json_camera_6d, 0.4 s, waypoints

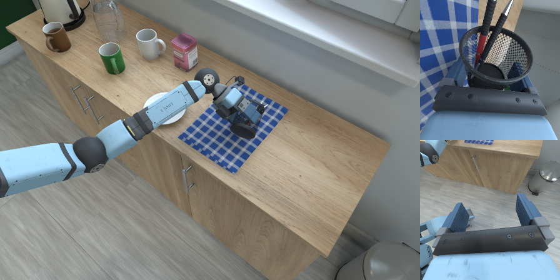R -111 356 394, 25 -33 91, 96 20 -19, 94. L 115 -61 944, 72 67 19, 40 -17 -90, 79. Camera 1557, -2 -57 -82
{"right": {"position": [-0.111, 0.356, 0.394], "rotation": [0.121, -0.921, -0.369, 0.961, 0.202, -0.189], "gripper": 0.094}, "left": {"position": [0.115, -0.061, 0.944], "rotation": [0.573, -0.722, 0.387, 0.399, -0.167, -0.902], "gripper": 0.079}}

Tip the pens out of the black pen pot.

{"right": {"position": [-0.111, 0.356, 0.394], "rotation": [0.121, -0.921, -0.370, 0.961, 0.202, -0.189], "gripper": 0.094}, "left": {"position": [0.086, -0.073, 0.967], "rotation": [0.506, -0.581, 0.638, 0.550, -0.352, -0.757], "gripper": 0.071}}
